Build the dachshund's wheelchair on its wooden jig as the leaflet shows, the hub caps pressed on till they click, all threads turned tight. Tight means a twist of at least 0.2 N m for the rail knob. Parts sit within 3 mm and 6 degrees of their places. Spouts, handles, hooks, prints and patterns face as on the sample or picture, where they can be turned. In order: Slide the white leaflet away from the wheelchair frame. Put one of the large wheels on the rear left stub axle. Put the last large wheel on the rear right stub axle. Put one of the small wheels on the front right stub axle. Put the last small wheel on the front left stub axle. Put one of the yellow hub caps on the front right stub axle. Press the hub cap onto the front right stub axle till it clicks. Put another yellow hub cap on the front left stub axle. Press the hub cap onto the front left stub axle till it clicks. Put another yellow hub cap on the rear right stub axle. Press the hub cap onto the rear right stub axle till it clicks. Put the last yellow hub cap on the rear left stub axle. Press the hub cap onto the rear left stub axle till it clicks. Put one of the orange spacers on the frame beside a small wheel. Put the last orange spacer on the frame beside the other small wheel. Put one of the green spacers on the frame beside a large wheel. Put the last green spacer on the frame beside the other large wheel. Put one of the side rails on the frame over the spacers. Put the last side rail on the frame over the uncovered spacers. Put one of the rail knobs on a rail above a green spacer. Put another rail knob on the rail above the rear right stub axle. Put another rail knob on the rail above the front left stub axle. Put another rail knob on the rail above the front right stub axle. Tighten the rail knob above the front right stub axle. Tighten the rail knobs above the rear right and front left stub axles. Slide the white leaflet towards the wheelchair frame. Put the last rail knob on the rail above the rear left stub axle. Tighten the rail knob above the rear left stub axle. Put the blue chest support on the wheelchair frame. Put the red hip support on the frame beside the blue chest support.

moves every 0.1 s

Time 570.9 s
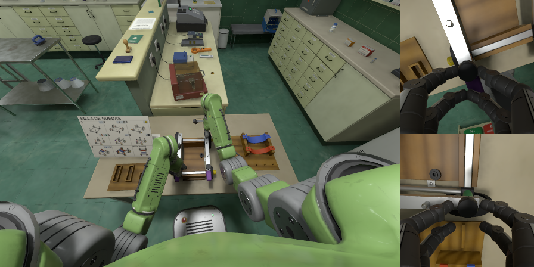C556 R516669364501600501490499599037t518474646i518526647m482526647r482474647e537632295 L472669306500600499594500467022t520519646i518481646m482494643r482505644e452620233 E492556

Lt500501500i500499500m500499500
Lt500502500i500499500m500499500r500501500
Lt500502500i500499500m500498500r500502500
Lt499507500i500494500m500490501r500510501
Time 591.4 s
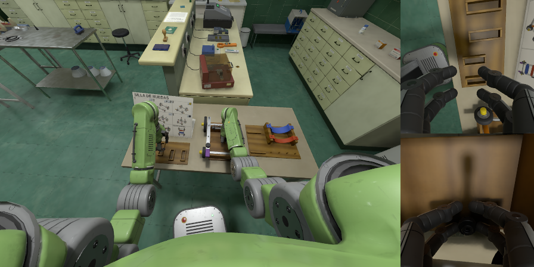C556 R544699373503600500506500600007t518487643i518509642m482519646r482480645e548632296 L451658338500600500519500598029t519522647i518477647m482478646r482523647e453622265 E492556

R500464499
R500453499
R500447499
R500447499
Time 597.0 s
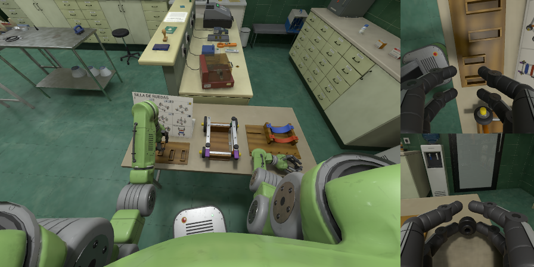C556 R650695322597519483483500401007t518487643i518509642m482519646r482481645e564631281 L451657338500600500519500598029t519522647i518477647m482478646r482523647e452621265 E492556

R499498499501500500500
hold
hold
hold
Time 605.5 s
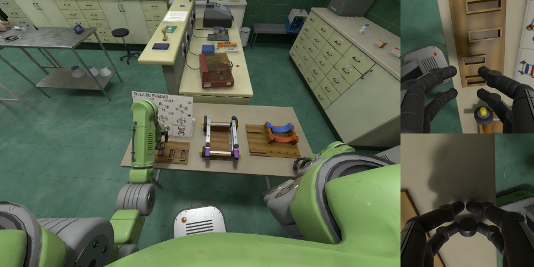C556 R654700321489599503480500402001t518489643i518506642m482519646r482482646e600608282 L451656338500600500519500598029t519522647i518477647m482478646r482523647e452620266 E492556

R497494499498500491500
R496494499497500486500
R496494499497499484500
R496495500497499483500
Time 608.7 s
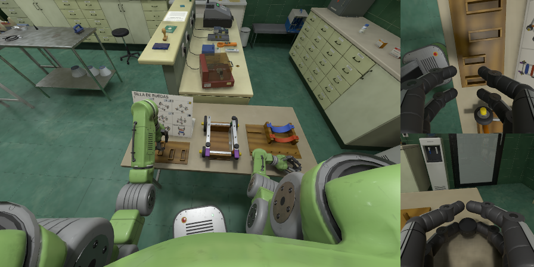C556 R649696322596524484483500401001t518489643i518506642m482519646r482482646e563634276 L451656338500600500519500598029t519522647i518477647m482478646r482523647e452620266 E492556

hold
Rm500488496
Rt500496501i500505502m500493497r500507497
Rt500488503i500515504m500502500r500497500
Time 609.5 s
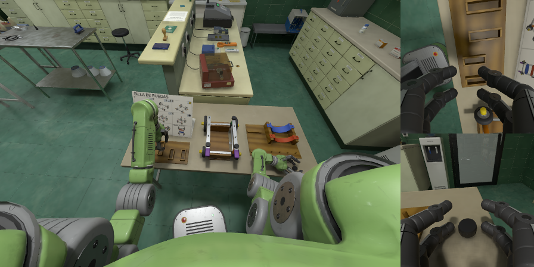C556 R649697322596524484483500401041t518471647i518528647m482529647r482471647e563634277 L451656338500600500519500598029t519522647i518477647m482478646r482523647e452620266 E492556

Rm500501500r500499500
hold
hold
R500498498501501507500
R501496498502501514500
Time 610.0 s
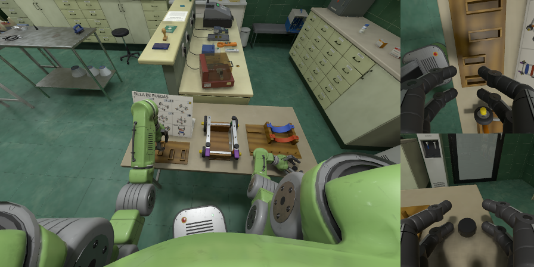C556 R649697321594531483483500402042t518471647i518529647m482529647r482471647e562634275 L451656338500600500519500598029t519522647i518477647m482478646r482523647e452620265 E492556

R502494498503500517500
R502494498504500517500
R502495499504500517500
R503495499503500517500
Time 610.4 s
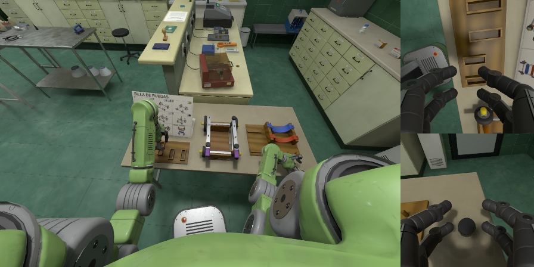C556 R650696322582555486483500401042t518471647i518529647m482529647r482471647e562630271 L451656338500600500519500598029t519522647i518477647m482478646r482523647e452620266 E492556

R503495499503500517500
R502496499503500517500
R501497499503500517500
R501496498503500518500
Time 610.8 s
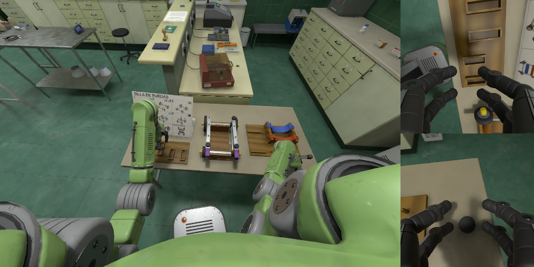C556 R651695321565575488483500401042t518471647i518529647m482529647r482471647e564625270 L451656338500600500519500598029t519522647i518477647m482478646r482523647e452620266 E492556

R502496498503500518500
R501497499503501517500
R501497499503501517500
R501497499503500517500
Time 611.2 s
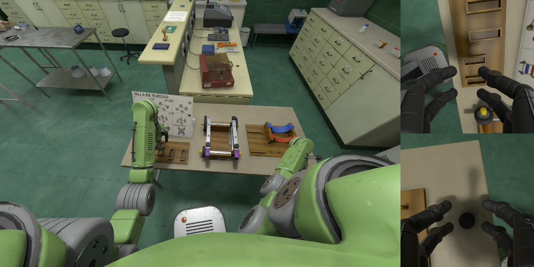C556 R651694321543590492483499402042t518471647i518529647m482529647r482471647e570620272 L451656338500600500519500598029t519522647i518477647m482478646r482523647e452620266 E492556

R500497499504500517500
R499498499504500517500t500503500i500497500m500497500r500503500
R500498499503500517500t500505500i500495500m500495500r500505500
R499498499503500517500t500505500i500495500m500495500r500505500
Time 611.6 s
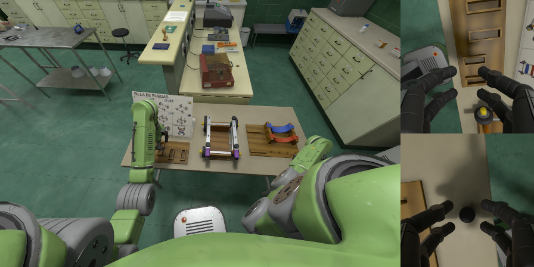C556 R650694322519598496483500401035t518474647i518526647m482526647r482474647e579615276 L451656338500600500519500598029t519522647i518477647m482478646r482523647e452620266 E492556

R499498499503500518500t500505500i500495500m500495500r500505500
R498498499503500516500t500501500i500498500m500498500r500502500e525492508
R499498499502500510500t500505498i500493498m500493498r500507498
Rt500502500i500498500m500498500r500502500
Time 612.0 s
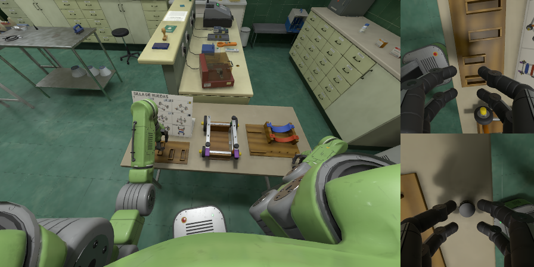C556 R649694322500600500483500401025t518479646i518520646m482521646r482480646e587611278 L451655338500600500519500598029t519522647i518477647m482478646r482523647e452620266 E492556

Rt500502499i500497499m500497499r500503499
Rt500505499i500493498m500493498r500507498
Rt501500500i500499500m500499500r500501500
Rt500503500i500495499m500495499r500505499
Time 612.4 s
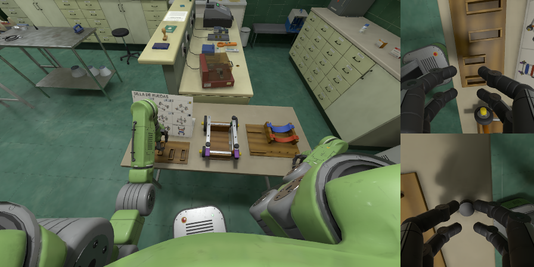C556 R649693322500600500483500401019t518482645i518517645m482517645r482483645e588611278 L451655338500600500519500598029t519522647i518477647m482478646r482523647e452620266 E492556

R500503499t500497502i500504502m500504502r500496502
R500511499t500498501
R500515499
R500512500
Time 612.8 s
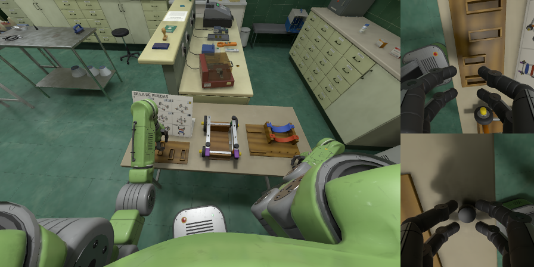C556 R649698322500600500483499401024t518480647i518520647m482520647r482480647e589613279 L451655338500600500519500598029t519522647i518477647m482478646r482523647e452620266 E492556

R499507499i500501500
R499502499
hold
hold
Rt500505500i500495500m500495500r500505500
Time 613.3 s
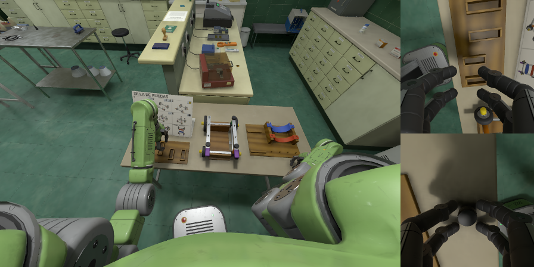C556 R649700322500600500483500401024t518480647i518520647m482520647r482480647e589613279 L451655338500600500519500598029t519522647i518477647m482478646r482523647e452620266 E492556

hold
Rt500505500i500495500m500494500r500505500
Rt500505500i500494500m500494500r500506500
Rt500505500i500495500m500494500r500505500
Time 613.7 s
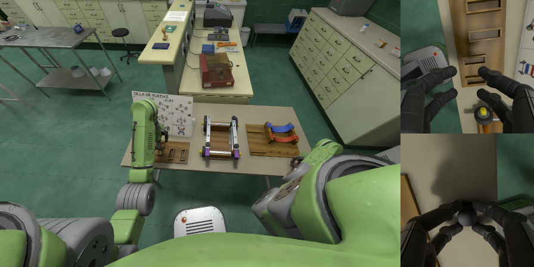C556 R649700322500600500483500401011t518487647i518514647m482513647r482487647e589613279 L451655338500600500519500598029t519522647i518477647m482478646r482523647e452620266 E492556

Rt500505500i500494500m500494500r500506500
Rt500505500i500494500m500494500r500506500
Rt500505500i500494500m500494500r500506500
Rt500502499i500497498m500496498r500503498
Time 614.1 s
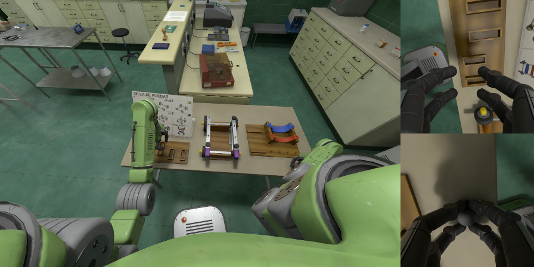C556 R649700322500600500483500401002t519491647i518510648m482508648r482491648e589613279 L451655338500600500519500598029t519522647i518477647m482478646r482523647e452620266 E492556

Rt500504498i500492496m500492496r500508496
Rt500507495i500487493m500488493r500513493
Rt500508496i500487494
Rm500489495r500512494
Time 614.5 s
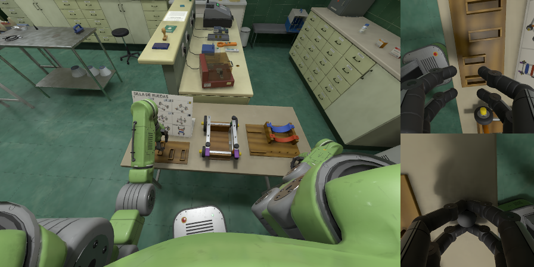C556 R649700322500600500483500401000t519493645i518506645m482505645r482493646e589613279 L451655338500600500519500598029t519522647i518477647m482478646r482523647e452620266 E492556

Rt499507497m500489495r500512495
hold
Rt499497501i500501501m500503501r500500501
Rt500498501m500501501
Rt500502499i500496498m500495498r500505498
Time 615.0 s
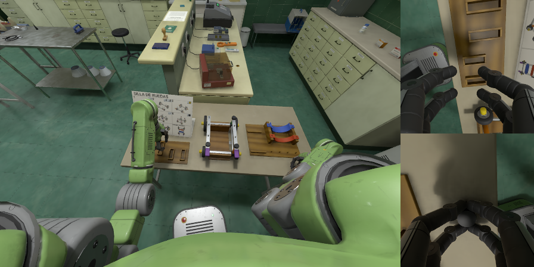C556 R649700322500600500483500401000t519491646i518507646m482507646r482493647e589613279 L451655338500600500519500598029t519522647i518477647m482478646r482523647e452620266 E492556

Rt500507497i500491496m500489495r500510495
R499495499t500508497i500489495m500487494r500513494
R499488499i500489495r500512494
R492482503500499500500
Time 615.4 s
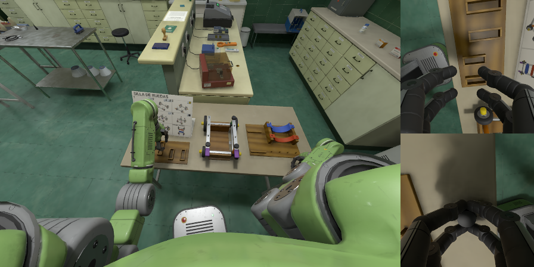C556 R649698322500600500483500401000t519493646i518506645m482506646r482494646e589613279 L451655338500600500519500598029t519522647i518477647m482478646r482523647e452620266 E492556

R481480509500497500500t499507497
R472479515501493500500
R466479519501487500500
R464480520500483500500
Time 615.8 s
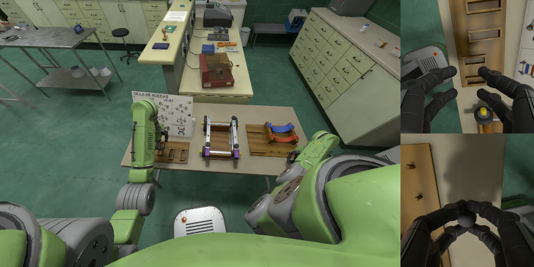C556 R638689328501600501494501400000t519493646i518506645m482506646r482494646e581611278 L451655338500600500519500598029t519522647i518477647m482478646r482523647e452620266 E492556

R465482519500481501500
R467482518500481501500
R468483518501481501500
R467484518501481501500
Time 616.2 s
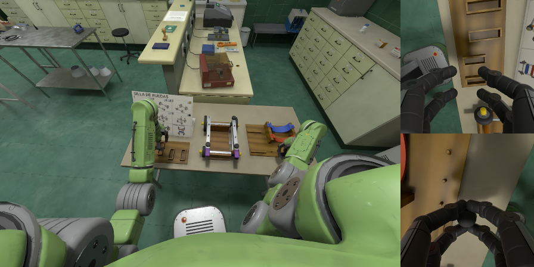C556 R624681337500600501523501403000t519493646i518506645m482506646r482494646e573609278 L451655338500600500519500598029t519522647i518477647m482478646r482523647e452620266 E492556

R467484517500482500500
R467484518500482500500
R466484518500481501500
R466485518501481501500
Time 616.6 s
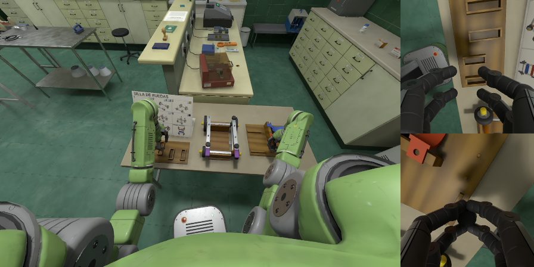C556 R609675345500600501550501413000t519493646i518506645m482506646r482494646e568606279 L451655338500600500519500598029t519522647i518477647m482478646r482523647e452620266 E492556

R466486518501482500500
R467486518500482500500
R467485518500481500500
R466485519501481501500
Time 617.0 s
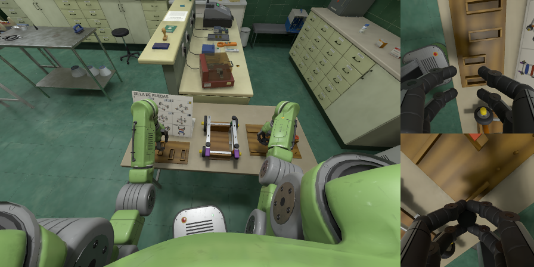C556 R595668353500600501572501431000t519493646i518506645m482506646r482494646e564603282 L451655338500600500519500598029t519522647i518477647m482478646r482523647e452620266 E492556

R465487518500481501500
R466487518500482500500
R466487518501482500500
R466488518501481500500
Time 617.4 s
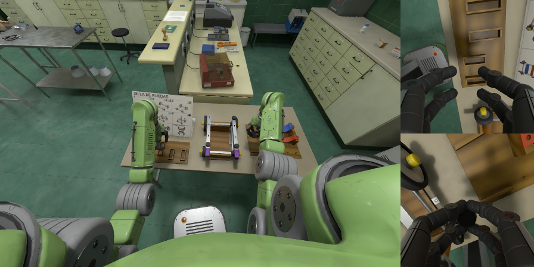C556 R579663362500600502589501454000t519493646i518506645m482506646r482494646e560600286 L451655338500600500519500598029t519522647i518477647m482478646r482523647e452620266 E492556

R465488518500481500500
R465489518500482501500
R466489519500482501500
R466489519500481500500
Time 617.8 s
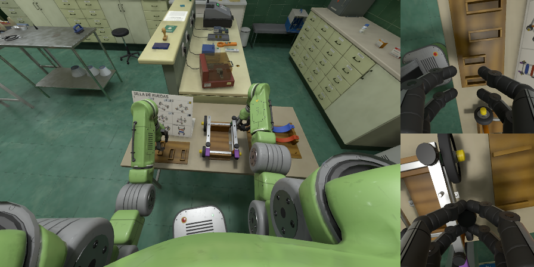C556 R564659370499600501598501481000t519493646i518506645m482506646r482494646e556597293 L451655338500600500519500598029t519522647i518477647m482478646r482523647e452620266 E492556

R465490518500481500500
R465490518501482500500
R465490518501482500500
R465491518500481500500
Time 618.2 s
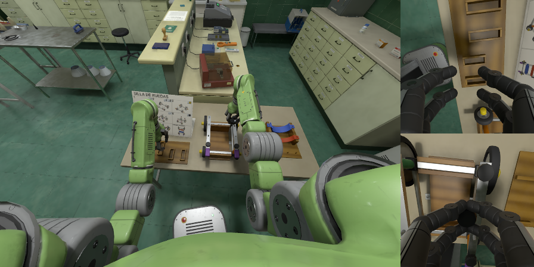C556 R549654379500600501599500510000t519493646i518506645m482506646r482494646e550593301 L451655338500600500519500598029t519522647i518477647m482478646r482523647e452620265 E492556

R465492518500481500500
R465492519500482501500
R465493519500482501500
R463493520501483500500
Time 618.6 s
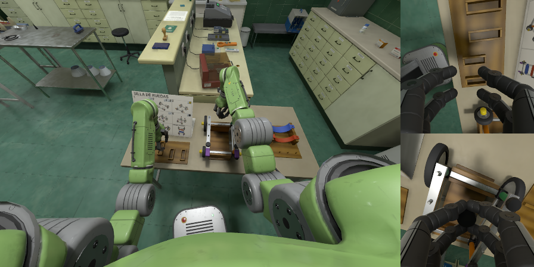C556 R533652387500600499593501538000t519493646i518506645m482506646r482494646e543587311 L451655338500600500519500598029t519522647i518477647m482478646r482523647e453620265 E492556

R461493520501486500500
R466495517501490500500
R476497511
R487499506501499501500
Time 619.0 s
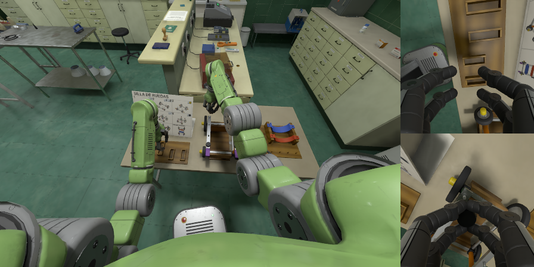C556 R519650395500600500586500552000t519493646i518506645m482506646r482494646e536582319 L451655338500600500519500598029t519522647i518477647m482478646r482523647e453620265 E492556

hold
hold
hold
hold
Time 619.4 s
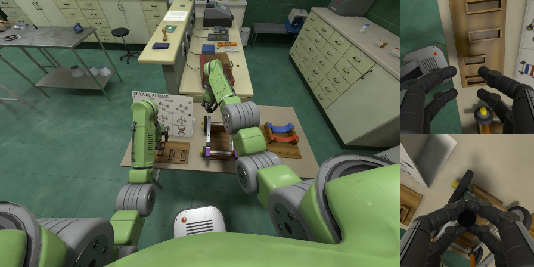C556 R518650396499600500586501552000t519493646i518506645m482506646r482494646e535582320 L451655338500600500519500598029t519522647i518477647m482478646r482523647e453620265 E492556

hold
hold
R501500498
hold
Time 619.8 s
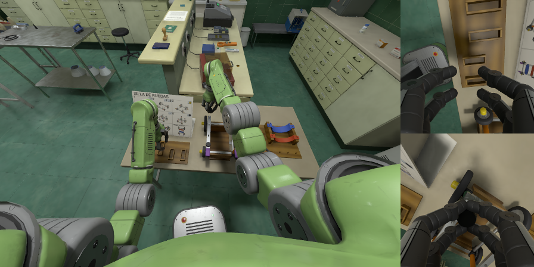C556 R518650396499600500586501552000t519493646i518506645m482506646r482494646e535583320 L451655338500600500519500598029t519522647i518477647m482478646r482523647e453620265 E492556

hold
hold
R500504498
R500510498500499499500
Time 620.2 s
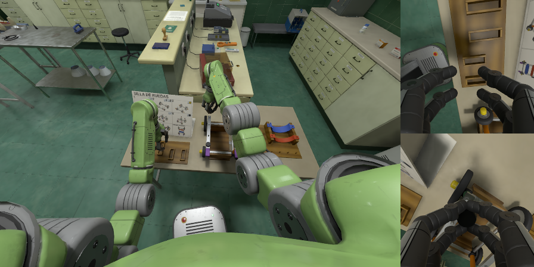C556 R518652396500600500586500552000t519493646i518506645m482506646r482494646e535583320 L451655338500600500519500598029t519522647i518477647m482478646r482523647e453620265 E492556

R500516498
R500519499
R500518498
R500512498
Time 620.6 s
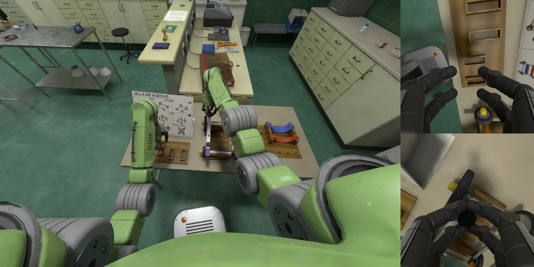C556 R518660396500600500585500552000t519493646i518506645m482506646r482494646e535587320 L451655338500600500519500598029t519522647i518477647m482478646r482523647e453620265 E492556

R500507498
R500504498
hold
hold
R501499499
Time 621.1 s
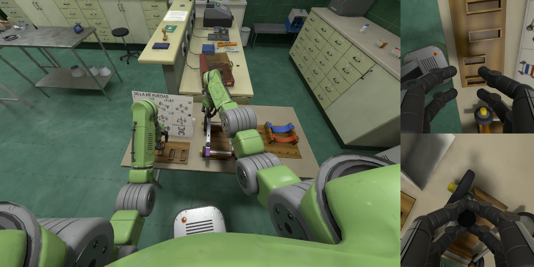C556 R518661396500600500585500552000t519493646i518506645m482506646r482494646e535588321 L451655338500600500519500598029t519522647i518477647m482478646r482523647e453620265 E492556

hold
hold
R500500499500501500500
R500502499e500504502
R500503498e500507501
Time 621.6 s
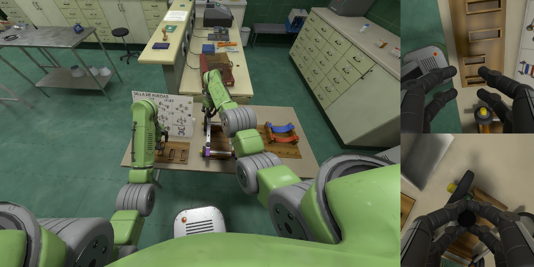C556 R518662396500600500586500552000t519493646i518506645m482506646r482494646e535589321 L451655338500600500519500598029t519522647i518477647m482478646r482523647e453620265 E492556

R501504498e500508501 Le500499502
hold
R500501498
hold
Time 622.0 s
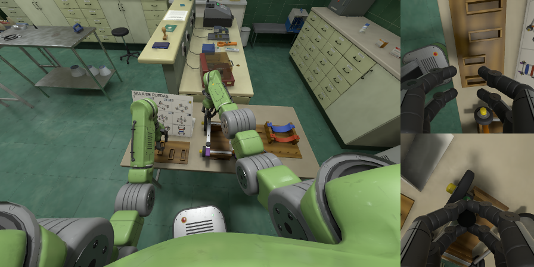C556 R518662396500600500586500552000t519493646i518506645m482506646r482494646e535590321 L451654338500600500519500598029t519522647i518477647m482478646r482523647e453619265 E492556

hold
hold
R501500499
R501501498
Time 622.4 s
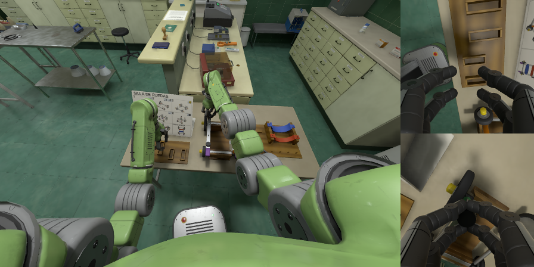C556 R518663396500600500586500552000t519493646i518506645m482506646r482494646e535591321 L451654338500600500519500598029t519522647i518477647m482478646r482523647e453619265 E492556

R500502498
R500503499
hold
hold
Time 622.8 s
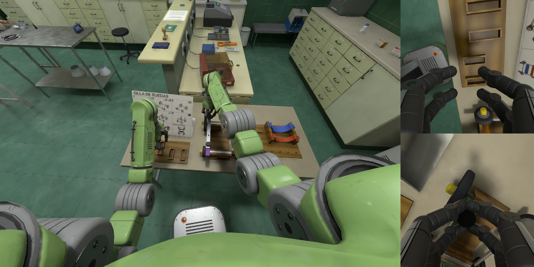C556 R518664396500600500586500552000t519493646i518505645m482506646r482494646e535591321 L451654338500600500519500598029t519522647i518477647m482478646r482523647e453619265 E492556

R500499499501503501500
R500499499500523500500t500504498i500493497m500492497r500508497
R500499499500544500500t500505498i500492497m500491496r500509496
R500499499500553500500t500506497i500490496m500489495r500511495
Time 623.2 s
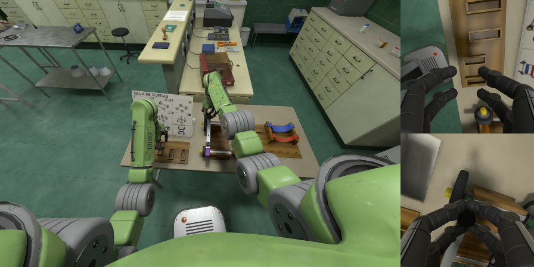C556 R518664396500600500598500520000t519493646i518506645m482506646r482494646e535593321 L451654338500600500519500598029t519522647i518477647m482478646r482523647e453619265 E492556

R500499499500554500500t499507497i500489495m500488494r500512494
R500500499500555500500
R500499499501555500500
R501499499501555500500
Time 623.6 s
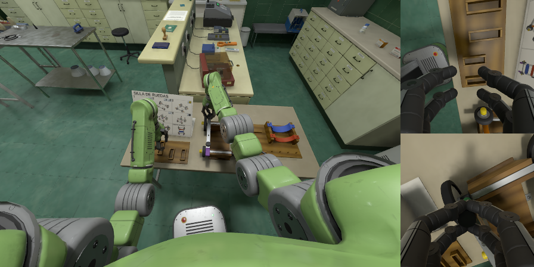C556 R518664396500600500581500442000t519493646i518505645m482506646r482494646e535597320 L451654338500600500519500598029t519522647i518477647m482478646r482523647e453619265 E492556

R501499499500555500500t500507497
R501499500500555500500
R500499500500554500500
R501499499500554500500
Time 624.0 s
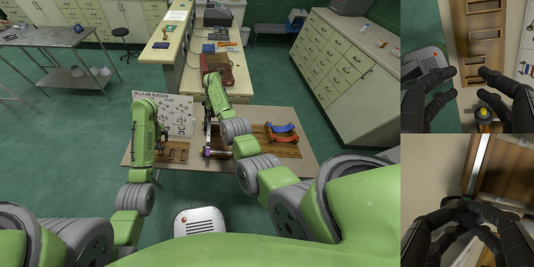C556 R518664396500600500512500401000t519494646i518506645m482506646r482494645e535601320 L451654338500600500519500598029t519522647i518477647m482478646r482523647e453619265 E492556

R501499499500555500500
R501499500500555500500
R501499499500555500500
R501499499500555500500
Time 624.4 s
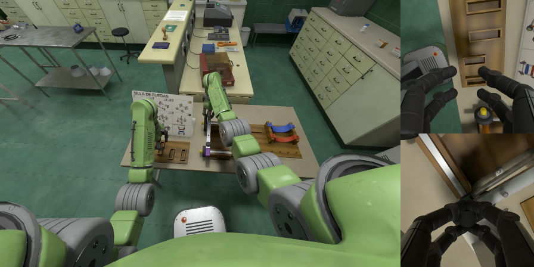C556 R518664396500600500435500424000t519494646i518505645m482506646r482494645e535603320 L451654338500600500519500598029t519522647i518477647m482478646r482523647e453619265 E492556

R501499499500554500500
R501499499500555500500
R501499499500555500500
R501499499500554500500
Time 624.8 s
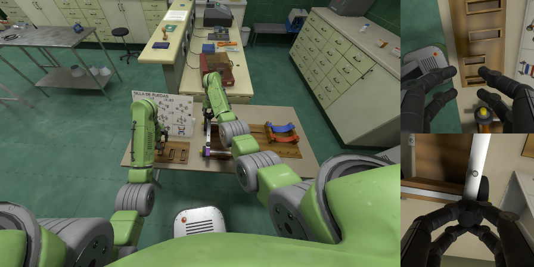C556 R518664396500600500400500497000t519494646i518505645m482506646r482494645e535605320 L451654338500600500519500598029t519522647i518477647m482478646r482523647e453619265 E492556

R501499499500555500500
R501499499500555500500
R501499499500554500500
R501499499500554500500
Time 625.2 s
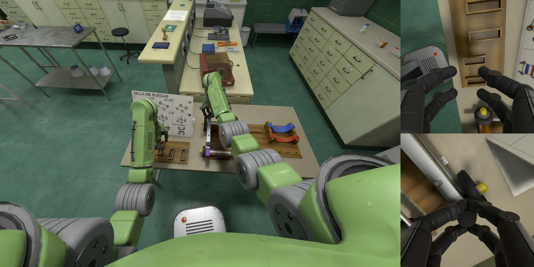C556 R518664396500600499430500571000t519493646i518505645m482506646r482494646e535606320 L451654338500600500519500598029t519522647i518477647m482478646r482523647e453619265 E492556

R501499499500555500500
R501499499501555500500
R501499499501551500500
R501499498500532500500
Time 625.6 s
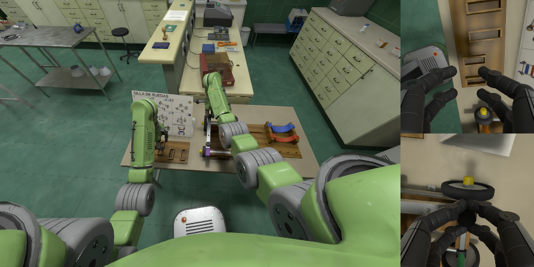C556 R518664396500600500503500600000t519493646i518505645m482506646r482494646e535607320 L451654338500600500519500598029t519522647i518477647m482478646r482523647e453619265 E492556

hold
hold
hold
R501499499500500500500t499505498i500493497m500492497r500508497
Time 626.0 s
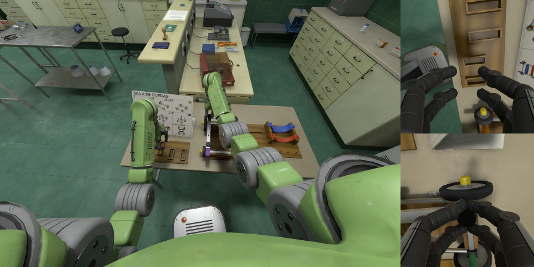C556 R518664396500600500513500599000t519493646i518505645m482506646r482494646e535607320 L451654338500600500519500598029t519522647i518477647m482478646r482523647e453619265 E492556

R501499499500501500500t499501500i500499500m500498500r500502500
R501499498500502500500t500496501i500505501m500505501r500495501
R501499498500503500500t500490501i500511501m500510501r500490501
Rt500489500i500513500m500511500r500488500
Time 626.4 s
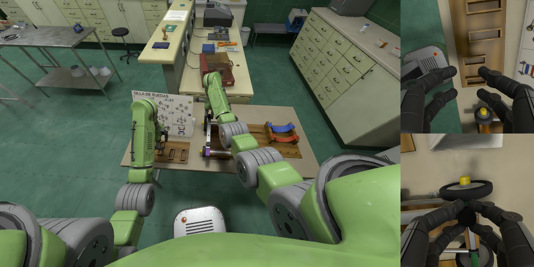C556 R518664396500600499516501599009t519486647i518512646m482512647r482488647e535607320 L451654338500600500519500598029t519522647i518477647m482478646r482523647e453619265 E492556

R500498499500494500500i500512500r500489500
R500497498500483500500t500498500i500506500m500504500r500496500
R500497498500467500500i500501500
R500498498500453500500i500498500r500501500
